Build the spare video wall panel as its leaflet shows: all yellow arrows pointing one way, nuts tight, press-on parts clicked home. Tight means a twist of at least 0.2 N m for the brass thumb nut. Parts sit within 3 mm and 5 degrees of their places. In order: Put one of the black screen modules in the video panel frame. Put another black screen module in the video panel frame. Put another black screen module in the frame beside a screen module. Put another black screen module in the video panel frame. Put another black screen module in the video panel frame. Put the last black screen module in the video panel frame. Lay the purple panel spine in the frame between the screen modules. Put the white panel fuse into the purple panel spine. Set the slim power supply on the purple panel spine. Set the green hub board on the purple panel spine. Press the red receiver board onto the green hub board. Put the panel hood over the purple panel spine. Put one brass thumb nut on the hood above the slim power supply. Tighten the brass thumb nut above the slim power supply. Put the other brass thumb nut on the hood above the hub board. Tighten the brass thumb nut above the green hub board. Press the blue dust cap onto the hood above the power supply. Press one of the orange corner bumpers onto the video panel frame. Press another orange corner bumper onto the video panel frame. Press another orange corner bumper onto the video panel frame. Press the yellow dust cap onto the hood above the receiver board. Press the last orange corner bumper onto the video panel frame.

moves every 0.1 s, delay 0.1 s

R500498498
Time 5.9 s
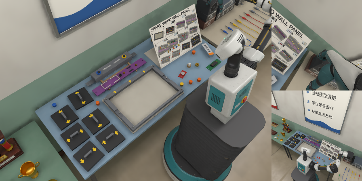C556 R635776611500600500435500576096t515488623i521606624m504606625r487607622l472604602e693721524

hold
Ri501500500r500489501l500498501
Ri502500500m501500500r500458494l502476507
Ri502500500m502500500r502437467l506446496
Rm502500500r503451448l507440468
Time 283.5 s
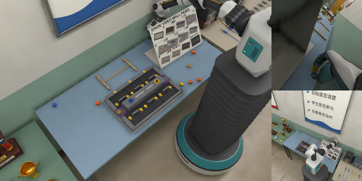C556 R528831595497600506430502429019t516528624i524562625m506562626r490540559l479539553e591730573

R488493482506483504500t500517495r500501498
R489495481505483504500l500501499
R490497480504485504500r500501499l500501499
R491497479503486503500
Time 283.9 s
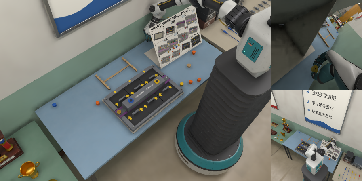C556 R523830588489599512448505415018t515528624i524561625m506562626r490541557l478541552e589729573

R491496477503486503500m499489495r500502499l500501499
R491496475502485503500
R488495470502484503500t501518495
R486494465501483503500
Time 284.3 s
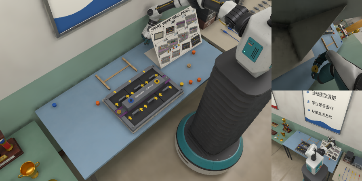C556 R517830578483598512468506406018t515528624i524561625m506561626r490543556l478542551e588731572

R483492464501484504500t501519494m500489495
R481491466501486504500t501520494i498492498m500488495
R477490468501489504500
R475489472501492504500
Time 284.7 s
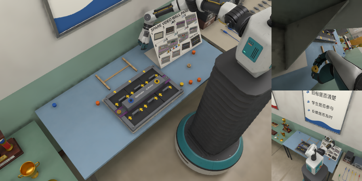C556 R508827565475596509488506401018t515528624i523561625m506561626r490543556l478542551e587737569

R471488475501495505500
R469487480501499505500
R467488484500503506500
R466489488500507506500
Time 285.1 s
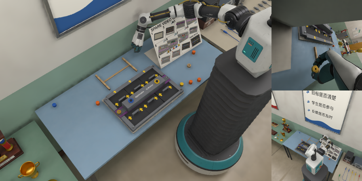C556 R494823556468594509490506401018t515528624i523561625m507561626r490543556l478542551e582745561

R464490490499511506500
R463492492498514506500
R463495489497516505500
R466497484496517503500
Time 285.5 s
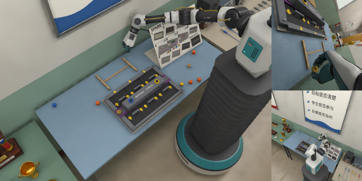C556 R478820553463592513471502404018t515528624i523561625m507561626r490543556l478542551e574751550

R473497475496515501500
R481496468496512498500
R492495463495507495500
R503494460495502491500
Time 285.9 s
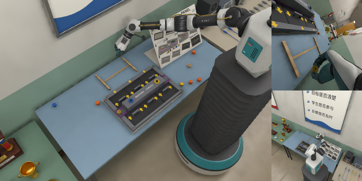C556 R469820541469594512455497411018t515528624i523561625m507561626r490543556l478542551e568753539

R516495458495497488500
R525496458495495487500
R531496459496494487500
R531493460497494488500
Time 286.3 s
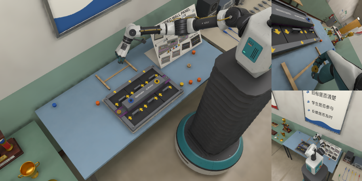C556 R477819523486599504460498408018t515528624i523561625m507561626r490543556l478542551e570758538

R532492460498493491500
R531493462499492493500
R525494469501493496500t500520494i499493497m499487494
R518494477501495498500
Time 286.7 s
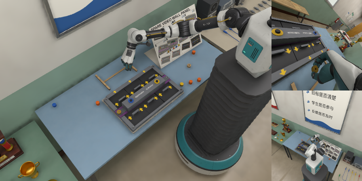C556 R489817507496600503469501405018t515528624i523561625m506561626r490543556l478542551e575763539

R510496487
hold
hold
R501498500
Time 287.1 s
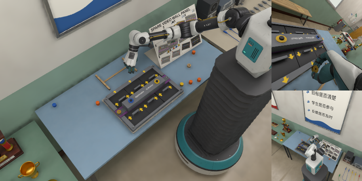C556 R492816504496600503471502404018t515528624i523561625m506561625r490543556l478542551e576764539

hold
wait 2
R502497499
hold
hold
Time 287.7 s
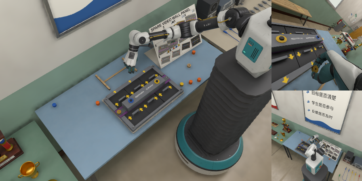C556 R492816504496600503471502404018t515528624i523561625m506561625r490543556l478542551e576763539

hold
R501498499 B501501498
B503504494
B507509488
B511515480
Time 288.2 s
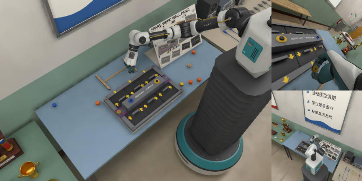C556 R492816505496600503470502405018t515528624i523561625m506561625r490543556l478542551e578764538

B515520473
B519524467
B522528461
B526533455
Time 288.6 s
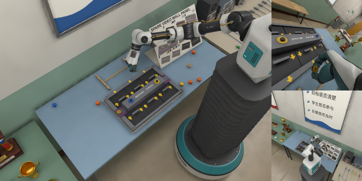C556 R495816507496600503462502407018t515528624i523561625m506561625r490543556l478542551e584764533

B530537449
B533540444
B535542439
B538546434
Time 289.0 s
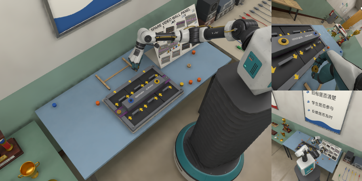C556 R501816511497600504448502415018t515528624i523561625m506561625r490543556l478542551e592764522

Rt499519494i500494498m499486493 B540548432
B542550429
B544552425
B545553424
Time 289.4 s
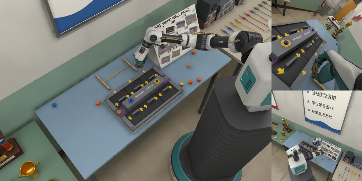C556 R509816515498600504431502428018t514528624i524561625m505561625r490543556l478542551e601763506

B547555421
B547555421
Rt500513497i499498500m501489495 B547555421
B546554422
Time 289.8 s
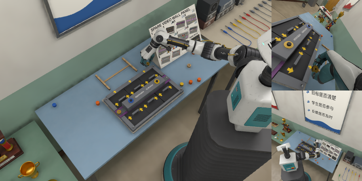C556 R519816517499600505416502447018t514528624i524561625m505561625r490543556l478542551e606763486

Rt500514496i499497499 B546554422
Ri499497499m499490495 B546554422
B545553424
B543551427
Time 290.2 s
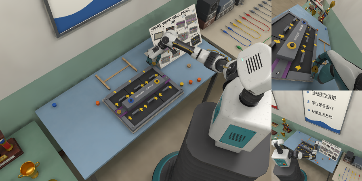C556 R529816517500600505405502468019t514527624i524561625m507561625r490543556l478542551e606763466

Rt501516496m499489495 B540548431
B538546434
Ri499496499 B536543439
Rt501517495m500488495 B533540444
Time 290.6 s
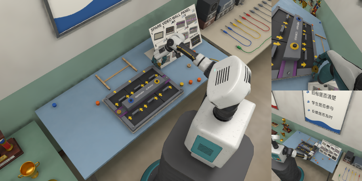C556 R538816515501600505401502488019t514527624i524561625m506561625r490543556l478542551e602763450

B529536449
B526533454
Rt501518495m499488494 B523529460
Ri499495499m498487494 B520525465
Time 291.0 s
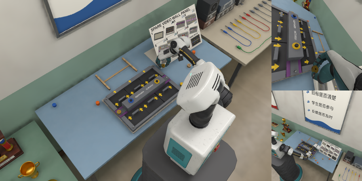C556 R543816513502600504400502503019t515527624i523561625m507561625r490543556l478542551e598763439

B516520472
B511515479
Rt501519494i499494498 B508511485
Rm500487494 B504505492
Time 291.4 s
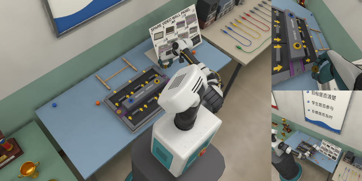C556 R546816511502600504401502512018t515528624i523561626m505561625r490543556l478542551e595763434

Rt501520494
hold
hold
hold
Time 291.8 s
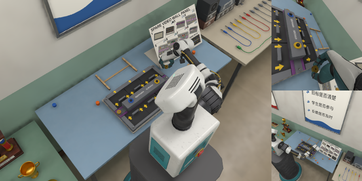C556 R547816511502600504401502512018t515528624i523561625m506561625r490543556l478542551e595763433

hold
R500502493499503501500
R502506487498505501500
R504509481498507501500
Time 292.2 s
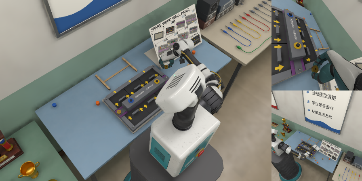C556 R547817509502600503401501515018t515528624i523561625m506561625r490543556l478542551e598764431

R503510479498507501500
R503509481499506501500
R502506485499504501500
R500502491
